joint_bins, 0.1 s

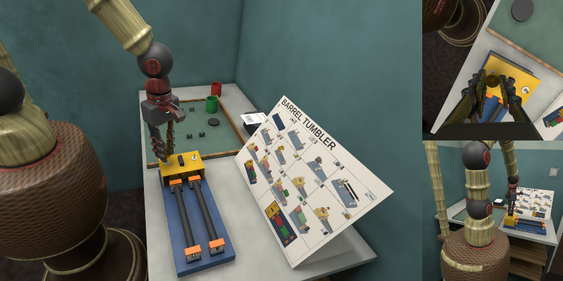R joints 8 -4 34 115 0 35 -135, 436 -57 144, 0 0 -100, 80 60 0, 25. Torso joints 268. Base. Camera 461 -590 604, 17 77 -62, 98 -18 4

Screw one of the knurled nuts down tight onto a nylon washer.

128 128 128 128 128 128 128 31 128 128 128 128
